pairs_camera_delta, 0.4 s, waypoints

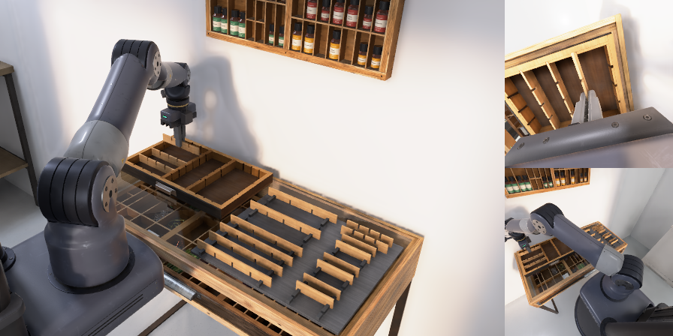R -228 -83 1546, -2 86 51, 60 -39 69, 3. Base. Camera 780, 3 -86 -51

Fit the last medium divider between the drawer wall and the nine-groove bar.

position x=-1 y=+2 z=+1 rotation rx=+0.1 ry=+0.0 rz=+0.1 grip=-3 | base forward=+0 left=+0 turn_left=+0.0
